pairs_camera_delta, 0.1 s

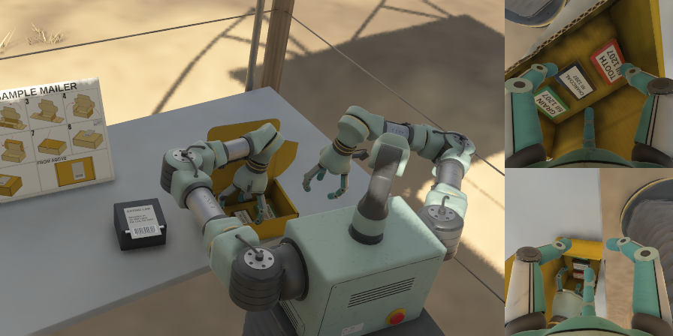R 186 50 1838, -32 67 67, -11 67 -73, 60, tips 0 -38 147, 33 19 147, -33 19 147. L -36 116 1850, -30 79 54, -88 0 -48, 102, tips 0 59 147, 51 -30 147, -51 -29 147. Base. Camera 1291, 12 -78 -62

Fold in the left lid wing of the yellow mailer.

R: position x=+0 y=+0 z=+0 grip=+1 thumb thumb_x=+0 thumb_y=-1 thumb_z=+0 index index_x=+0 index_y=+0 index_z=+0 middle middle_x=+0 middle_y=+0 middle_z=+0 | L: position x=+7 y=-47 z=-38 rotation rx=-0.1 ry=-0.1 rz=-0.1 grip=+1 thumb thumb_x=+0 thumb_y=+0 thumb_z=+0 index index_x=+1 index_y=+0 index_z=+0 middle middle_x=+0 middle_y=+0 middle_z=+0 | base forward=+0 left=+0 turn_left=+0.0
